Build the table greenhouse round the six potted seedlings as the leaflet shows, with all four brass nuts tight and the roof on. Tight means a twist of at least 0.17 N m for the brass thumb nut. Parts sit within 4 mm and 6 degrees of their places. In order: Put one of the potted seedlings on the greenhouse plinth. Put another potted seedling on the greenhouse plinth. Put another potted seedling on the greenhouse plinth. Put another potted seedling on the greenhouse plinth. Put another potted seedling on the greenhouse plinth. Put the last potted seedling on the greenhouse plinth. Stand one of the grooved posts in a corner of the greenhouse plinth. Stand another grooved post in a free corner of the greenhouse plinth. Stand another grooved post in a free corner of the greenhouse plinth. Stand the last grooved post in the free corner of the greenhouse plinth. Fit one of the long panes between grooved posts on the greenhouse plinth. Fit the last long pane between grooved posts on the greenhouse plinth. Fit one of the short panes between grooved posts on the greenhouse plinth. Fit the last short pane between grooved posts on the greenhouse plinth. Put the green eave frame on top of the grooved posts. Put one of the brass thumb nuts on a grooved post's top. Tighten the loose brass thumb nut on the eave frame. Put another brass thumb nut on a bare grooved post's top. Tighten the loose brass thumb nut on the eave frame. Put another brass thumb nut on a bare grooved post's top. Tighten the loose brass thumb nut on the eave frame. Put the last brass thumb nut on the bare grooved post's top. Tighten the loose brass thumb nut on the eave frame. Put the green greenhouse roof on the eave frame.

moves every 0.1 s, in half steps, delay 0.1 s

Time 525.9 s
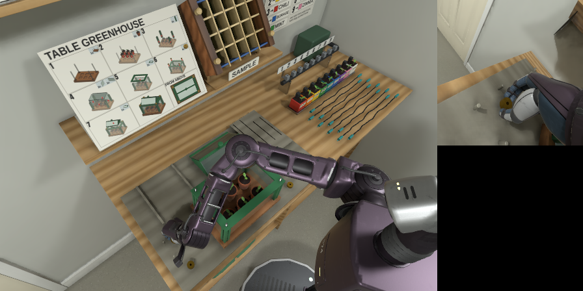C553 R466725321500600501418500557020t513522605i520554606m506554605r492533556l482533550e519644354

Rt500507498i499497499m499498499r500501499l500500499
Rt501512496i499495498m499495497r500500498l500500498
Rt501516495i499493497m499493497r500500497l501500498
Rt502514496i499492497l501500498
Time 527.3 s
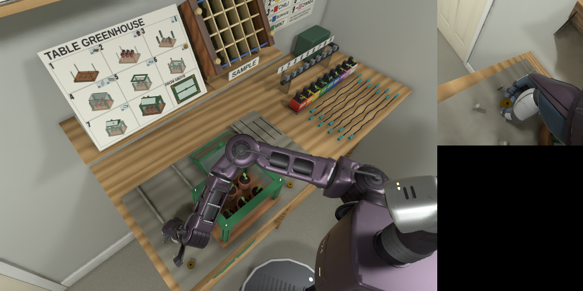C553 R466724322500600501418500557016t512524604i520553606m505552605r492533549l482534544e520644354

R502422496e508444512
R502400496e513428513
R503388501500498500500r500501499l500501499e518422517
R505388504500486500500e527426528
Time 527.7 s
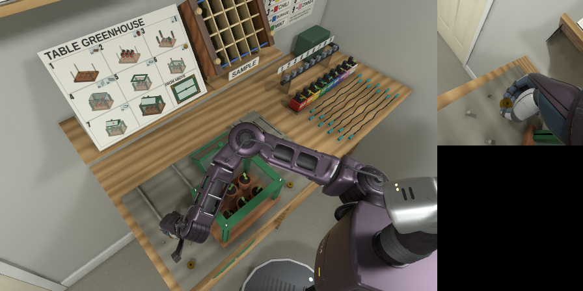C553 R466709321500600501418500557016t512524604i520553606m505552605r491534548l482535543e521633357

R508390512500474500500e538430540
R516410521499460498500
R521434525499450498500
R521456529500444500500
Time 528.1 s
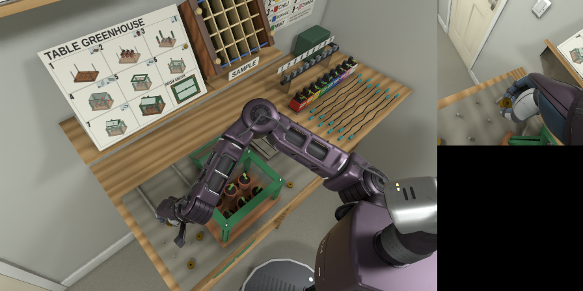C553 R468688324500600500410500543016t512524604i520553606m505552605r491535547l482536543e528620364

R520468528500444500500
R520478528500444500500
R521484529500444500500e551498550
R521492529502444499500
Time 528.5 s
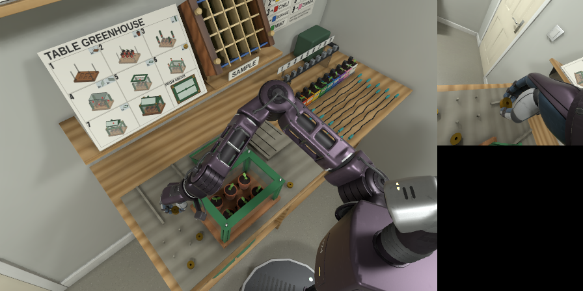C553 R472681330500600500400500505016t512524604i520553606m505552605r491535547l482536542e539617377

R520496528502444499500
R520498528500442500500
R521498529500442500500
R521500529500444500500
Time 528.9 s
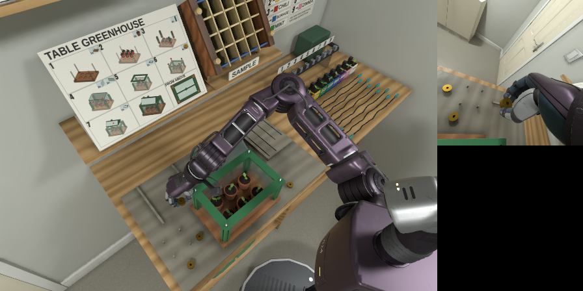C553 R476680336500600501406501467016t512524604i520553606m505552605r491535547l482536542e548619385

R520500528500444500500
R520502528500442500500
R520502528500442500500
R521502529500442500500
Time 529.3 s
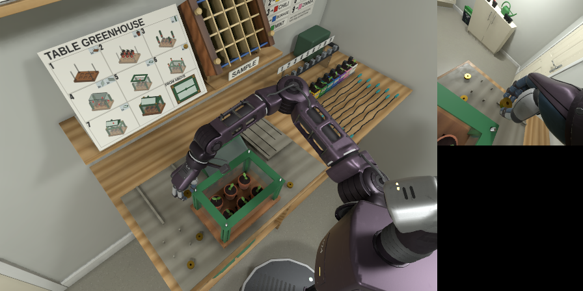C553 R480680342500600500426500433016t512524604i520553606m505552605r491535547l482536542e553627391

R520504528500444500500e498526504
R517506523500452500500
R514506517500462500500
R511508510502474499500t503514496i498491497r500501500
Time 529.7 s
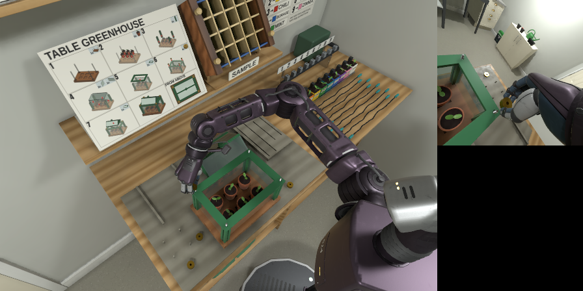C553 R484681348500600500455500411016t512524604i520553606m505552605r491535547l482536542e554633392

R505508504502486499500
R502506499
hold
hold
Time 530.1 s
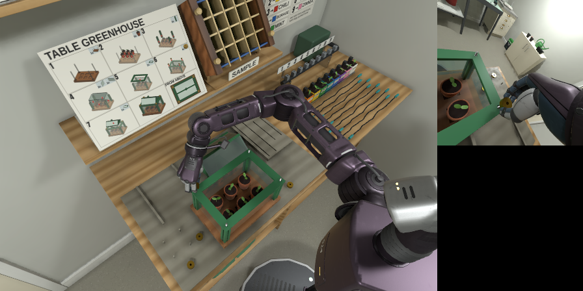C553 R485683350501600500466500406016t514523604i520553605m505552605r492536547l482536542e553635392

hold
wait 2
R502500496501500502500t500515496
R502502496
R501504497
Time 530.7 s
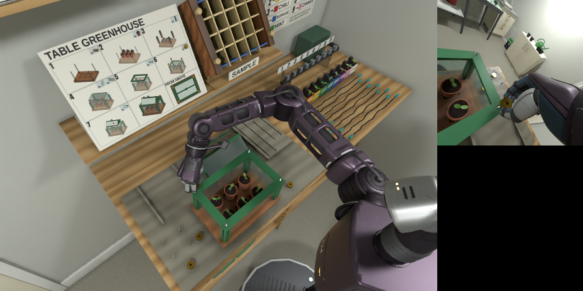C553 R485683350500600500466500406016t513523604i520553605m505552605r492536547l482536542e553635392

R501506497
R501506497
R501504497
R501504497
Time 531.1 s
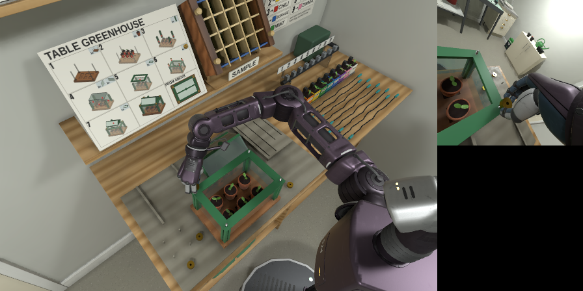C553 R485685349500600500466500406016t512523604i520553605m505552605r492536547l482536542e553635392

R501506497
R502506496
R501506497
R502506499
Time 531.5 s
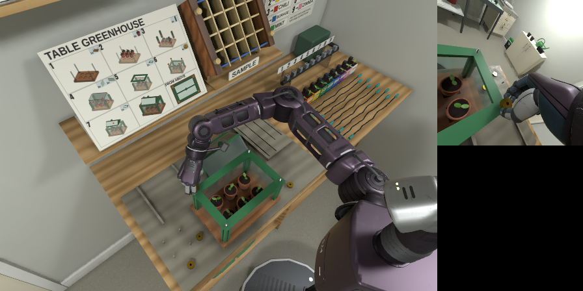C553 R485686349500600500466500406016t512523604i520553605m505552605r492536547l482536542e552636392

hold
hold
hold
R502500496
R502504496
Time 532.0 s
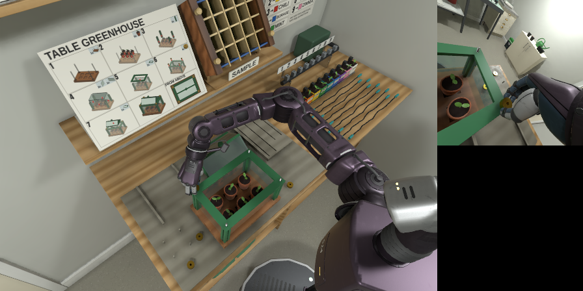C553 R485687350500600500466500406016t512523604i520553605m505552605r492536547l482536542e552637392

R501504497
R501502497
hold
hold
hold
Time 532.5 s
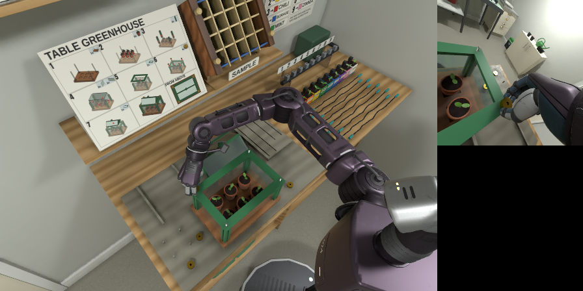C553 R485687349500600500466500406017t512523605i520553605m505552605r492536547l482536542e552637392

R501498497t502511497i499493498m500496498
R501496497t501504499i500498499m500498499
Rt500499500i500501500m500501500
Rt500497500i500503500m500503500
Rt500495500i500505500m500505500
Rt500494500i500507500m500509500r500500501l500499503
Rt500497500m500507500r500498505l500499502
Rm500504500l500499502
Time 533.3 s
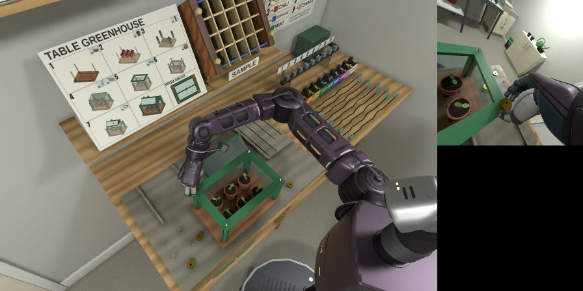C553 R485687349500600500466500406027t512518605i520558605m505557605r492536547l482535543e552637392

Rl500499501
Rl500499501
hold
Rl501499501
Rl501499501
hold
Rl501499501
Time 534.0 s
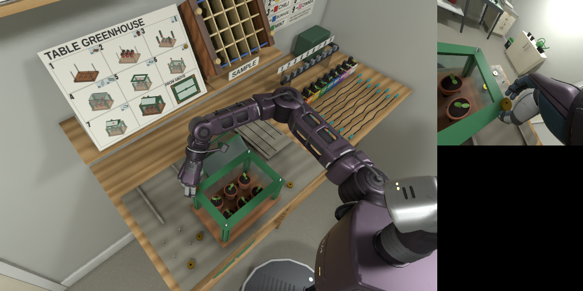C553 R485687349500600500466500406032t512517605i520561605m505561605r492534552l482532547e552637392

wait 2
R501500490l500499501
R501502483
R508502479
R515500476l501499501
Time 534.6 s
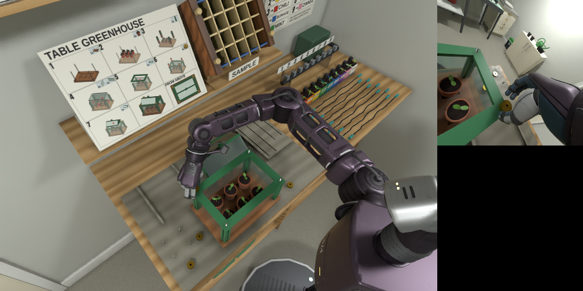C553 R485687348500600500466500406033t512515605i520561605m505561605r492534552l482531548e552637392

R513500468
R503500465l501499501
R488500467l501499501e480492487
R477500472l501499501
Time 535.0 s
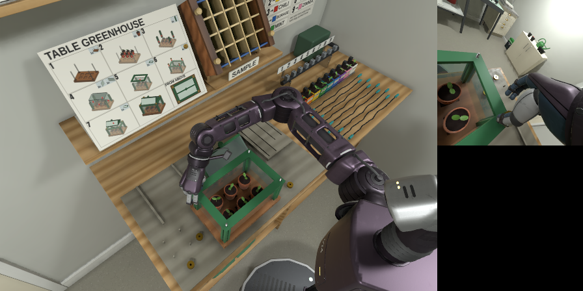C553 R486688343500600501466501406038t513511605i520561605m505561605r492534552l483530549e552637392

R470498486l501499502
R468500502
R474500519
R483502530
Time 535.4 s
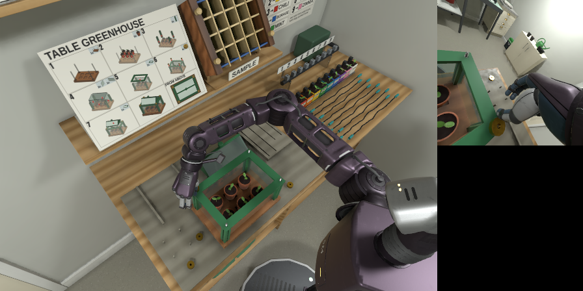C553 R481687341500600500466500406029t517520604i520561605m505561605r492534553l484529550e547636388

R498502534
R513502532
R527502523
R534502512
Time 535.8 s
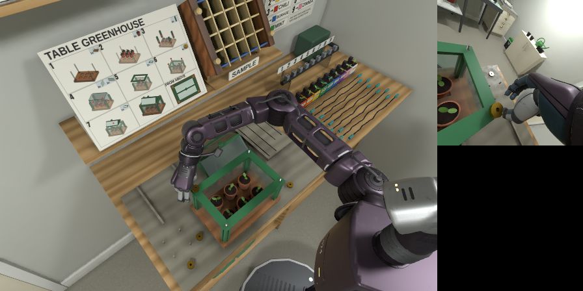C553 R480687346500600500466500406025t509524603i520561605m505561605r492534553l484529550e548637389

R535500495
R529500479
R517498468
R503500465e491490494
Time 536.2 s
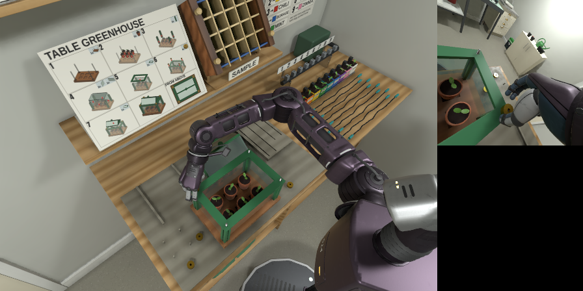C553 R486688346500600501466500406036t509512605i520561605m505561605r492534553l484529550e552637392

R488500467
R477500472
R470498486
R468500502
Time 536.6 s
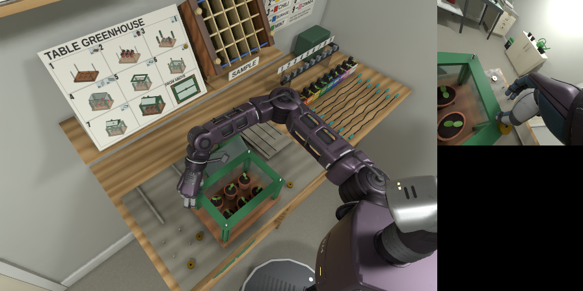C553 R484688340500600501466501406035t517514605i520561605m505561605r492534553l484529550e549636390

R474500519
R483502530
R498502534
R513502532
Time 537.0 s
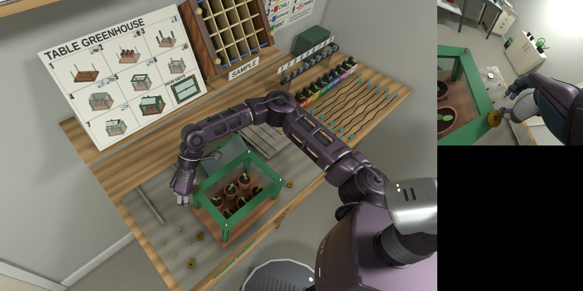C553 R479687343500600500466500406025t514524604i520561605m505561605r492534553l484529550e547637388

R525502524
R534502512
R535500495
R529500479
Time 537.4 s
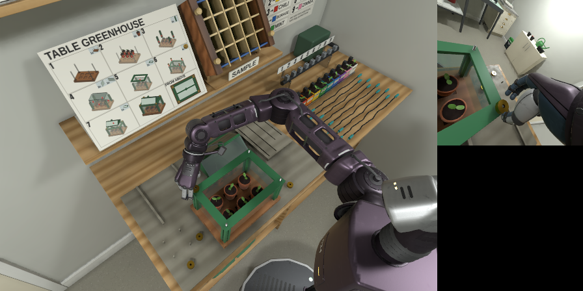C553 R484688348500600500466500406032t507517604i520561605m505561605r492534553l484529550e551637391

R517500468
R502500463e491490494
R487498465
R478498474
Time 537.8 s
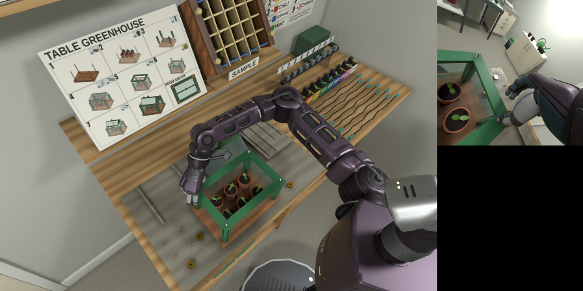C553 R486688343500600501466501406038t514511605i520561605m505561605r492534553l484529550e552636392

R471500488
R468500502
R473500517
R483502530
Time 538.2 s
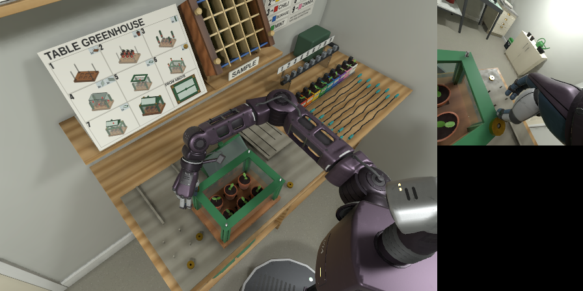C553 R481688341500600500466500406029t517519604i520561605m505561605r492534553l484529550e547636389

R498502534
R513502532
R527502523
R534502512
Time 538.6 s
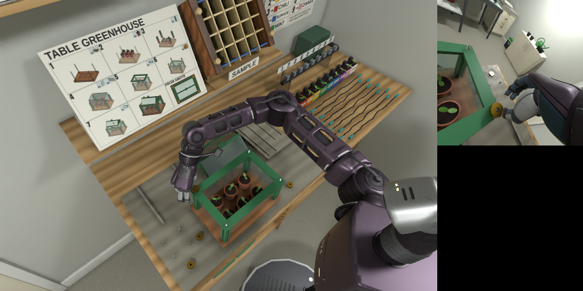C553 R480688346500600500466500406025t509524603i520561605m505561605r492534553l484529550e548637389

R535502495
R529500479
R517498468
R502498463e491490494
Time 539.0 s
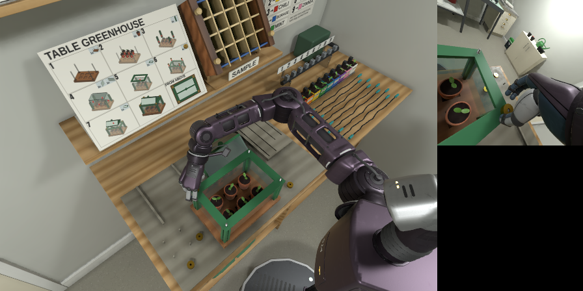C553 R486688346500600501466500406036t509513605i520561605m505561605r492534553l484529550e552637392

R487500465
R478500474
R471500488
R468500502
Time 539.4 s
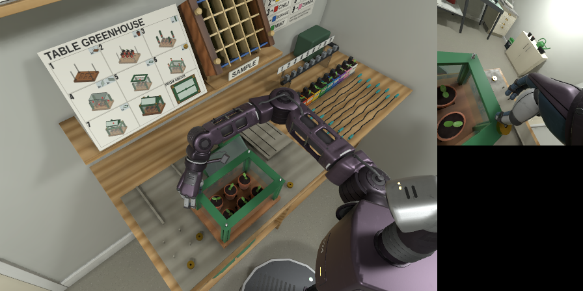C553 R484688340500600501466501406035t517514605i520561605m505561605r492534553l484529550e549636390

R471500518
R483502530
R498502534
R514502534
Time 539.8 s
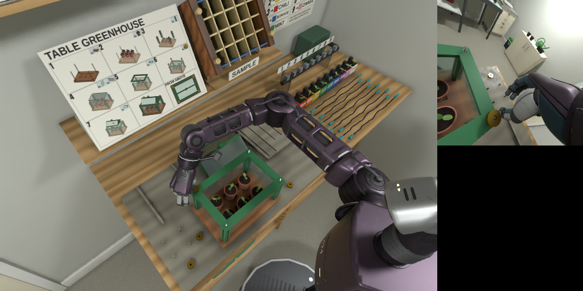C553 R479688343500600500466500406025t513524604i520561605m505561605r492534553l484529550e546637388

R526502526
R534502516
R530500509
R519500507
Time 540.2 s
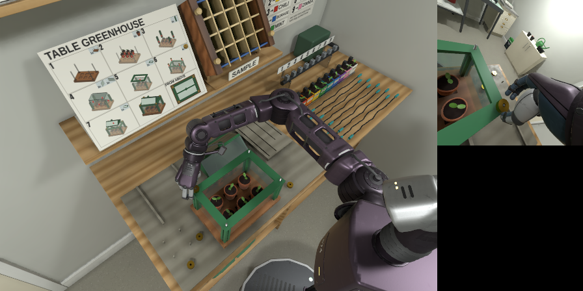C553 R484688349500600500466500406032t509517604i520561605m505561605r492534553l484529550e551638391

R508500505
hold
hold
hold
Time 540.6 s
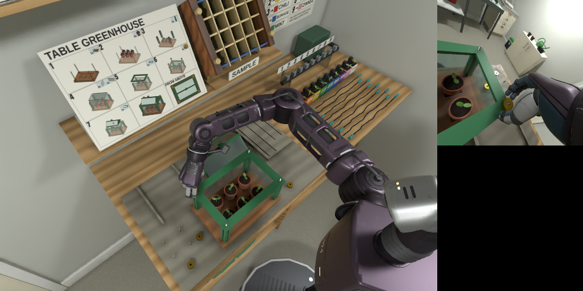C553 R485688350500600500466500406032t512517605i520561605m505561605r492534553l484529550e553638392

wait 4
R501498497500504500500t501505500i500495500m500495500r500500503l499504500
R500498496500508500500
R500498496500510500500t501505500i500495500m500495500
R501498497500510500500t500505500i500494500m500495500e507490503
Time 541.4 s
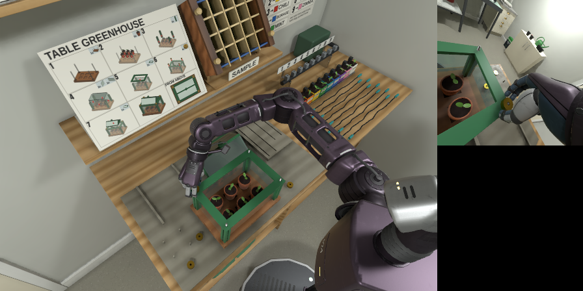C553 R485688350500600500464500407025t512520605i520558605m505558605r492534555l482532550e553638393

R501500497500510500500t500505500i500495500m500495500
R501500497500516500500t500499500i500494500m500495500
R501500497500546500500t501506498i499497499m500497499
R501500497503580501500t502519494i498492497m500493496r500500498l500500498e534456512
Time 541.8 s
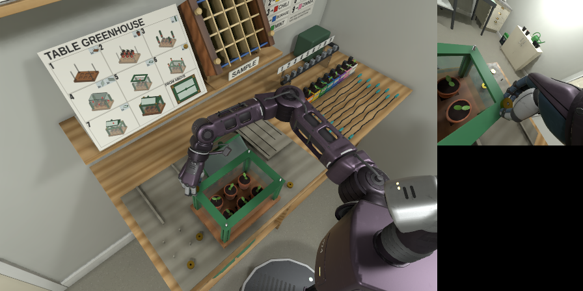C553 R485688349500600500456500410019t512522605i520553606m505554606r492534555l482533550e554636393

R503498498501594502500t504530488i498488495m500489494
R502498496498588501500t504531487i498485494m500487494r500500497l501500498e517438496
R501498494498582501500i498484493m499486493l501500498
R501498494500584500500t506529487i497484494m499485493r500500498e490462485
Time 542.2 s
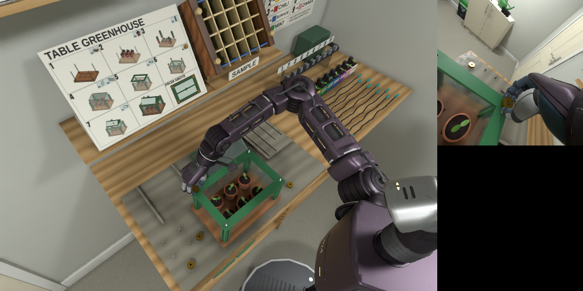C553 R485689350500600501415501447015t511525604i521553605m506553605r492534553l482533549e559627394

R501498494500590500500r500500498l500500498
R500496496501588502500t509529487r500500498l500500498
R500496496501582502500
R500496496501574502500t509529487r500500498l500501498e461492475
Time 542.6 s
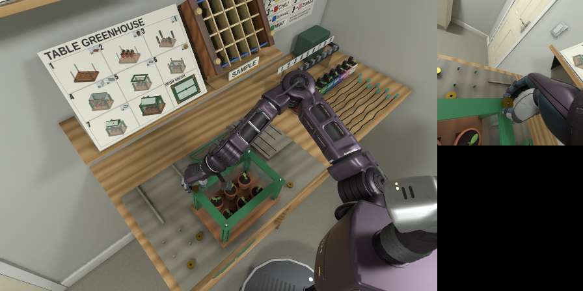C553 R485689350501600500400501503015t509525604i521552605m506553605r492534551l482533546e556622391

R500496496500572500500
R500498496500572500500e450476456
R500498496502572499500t508529487r500501498l500501499e449456442
R500496496502570499500e449440428
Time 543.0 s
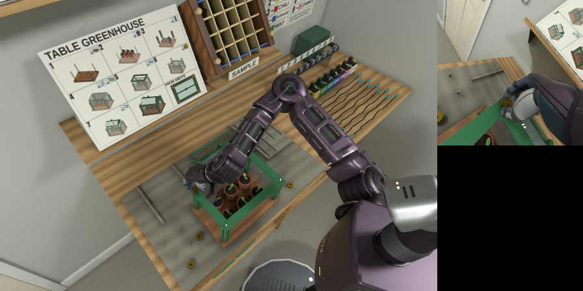C553 R485689350500600499414500551015t511525604i521552605m506553605r492534549l482534544e548620385

R500496496502570499500e451442420
R500496496503556501500e464456435
R500496496502530499500
Rt510529487r500501499l500501499
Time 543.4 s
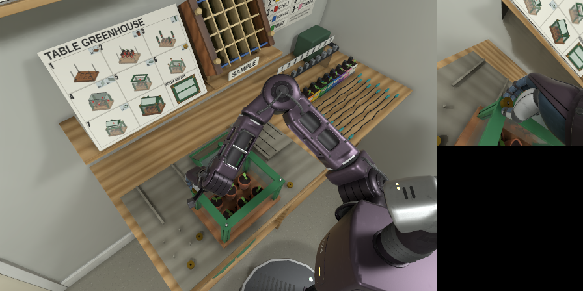C553 R485689350500600500444500583015t510525604i521552605m506553605r492535548l482534544e539610372

hold
hold
R500496496500498500500t508522492i497488496m499489495
R501496497500494500500t502506499i499497499m500497499
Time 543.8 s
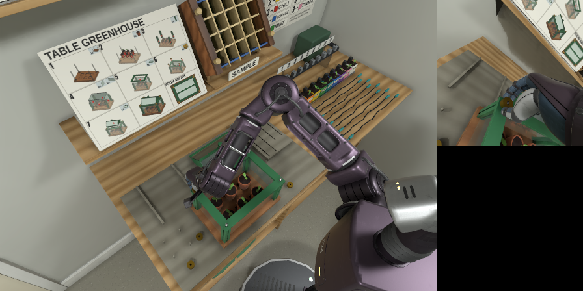C553 R485689350500600500447500585015t511525604i521552605m506553605r492536547l482535543e538609371

R501496497500490500500t500499500i500501500m500501500
R501498497500480500500t500497500i500503500m500503500
R502498496500446500500t500495500i500505500m500505500r500499501l500499501
R502500496500410500500t502495500i500507500m500507500r500500503e557534575
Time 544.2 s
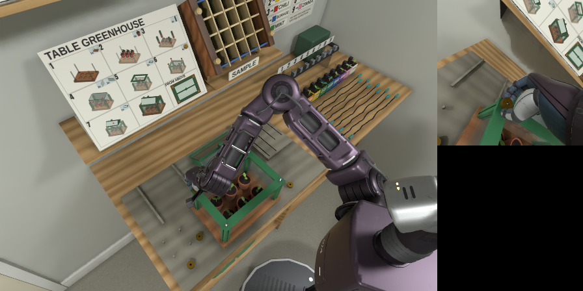C553 R485688350500600500441500581020t510522604i521554606m506555606r492536547l482535543e539609372

R502500496500388500500i500505500r500499503l500498504e578564600
R504500500500386500500t502499500m499501500r500499506l500499503e577566586
R503498501500390500500i499500500r500500504l501499505e570552565
R503500498500398500500r500500502
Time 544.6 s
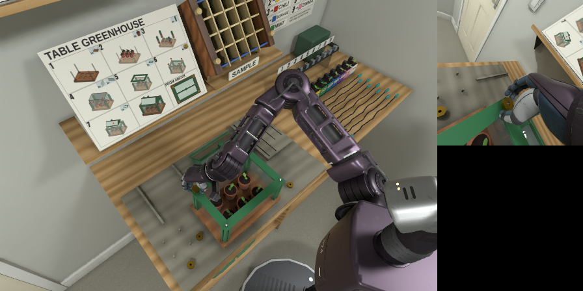C553 R485688349501600500403501525030t512518604i521560606m506562606r492534550l481533546e552618388

R501500497500406500500r500500502l501500503
R499498498498414501500e518524517
R499498498498418501500l500500501e510556520
R499498498498440501500r500500501
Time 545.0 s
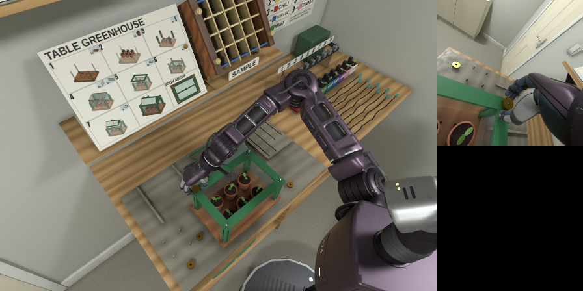C553 R485688349501600501408502460029t512518604i520560606m505560605r492534554l482533550e559623393

R502500499498470501500
hold
hold
hold
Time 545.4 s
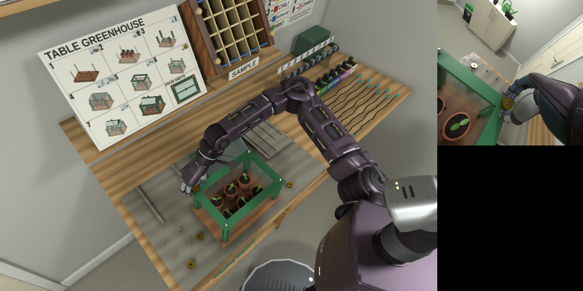C553 R485688350500600500422500438029t512518604i520560606m505560605r492534555l482533550e559630395

Rt500505500i500494500m500495500
hold
Ri500494500m500494500
Rt500504500i500494500m500494500
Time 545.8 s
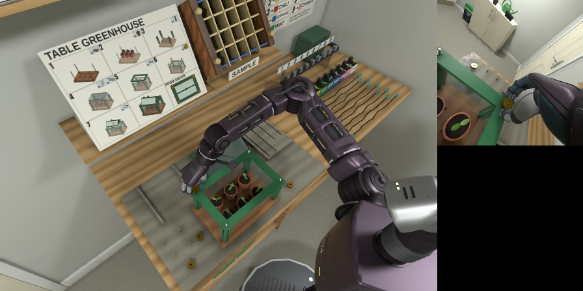C553 R485688350500600500422500438022t513522604i520556606m505557606r492534555l482533550e559630395

Rt500501500i500498500m500498500
Rt501513496i499493497m500494497r500500499l500500499
Rt503524491i498488495m500489494r500500497l500500498
Rt504530487i498485494m499486493l501500498
Rl501500498
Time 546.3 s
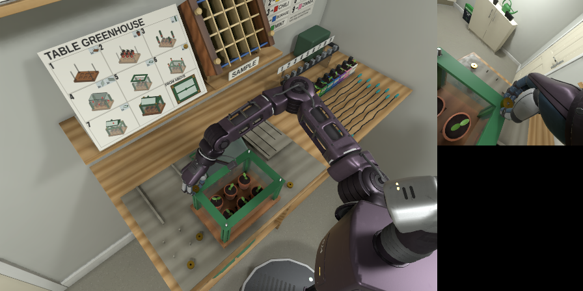C553 R485689350500600500422500438017t513524604i520553605m505554605r492534554l482533549e559630395

Rt503529487i498484494m499486493r499500498l501500498
Rt501523491i498487496m500488495r499500498l500500498
Rt500519493i497489496m501490495r500500498l500500498
Rt500521492m501488495r500500498l500500498
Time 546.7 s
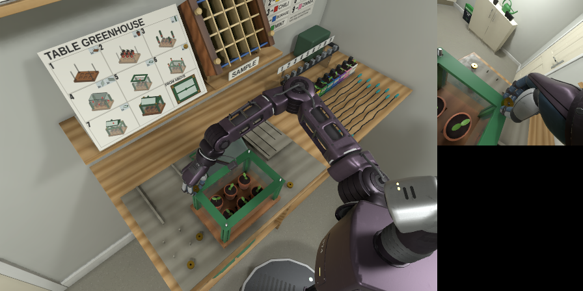C553 R485689349500600500422500438014t514525604i521551605m504554605r491534551l482533546e559630395

Rt501526489i497488495m501486494r500501498
R499498498500516500500t501528487i497485494m500485493r500501498l500501498
R499498498500538500500
R499498498500554500500t501528488r500501499
R499498498500558500500l500501499
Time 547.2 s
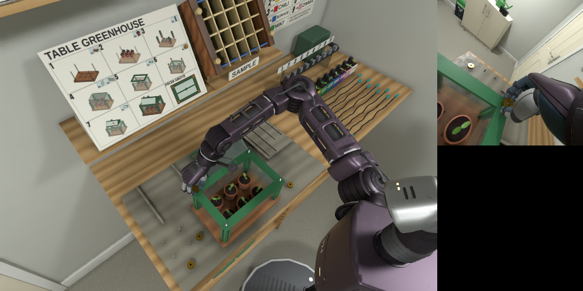C553 R485689349501600500415501447015t513525604i520552605m505554605r492535548l482534544e560628394

R500498500501560502500
R498498501503560501500t506528488i498488495r500501499
R497498502501560502500
R498498501500560500500t510528488m499483492
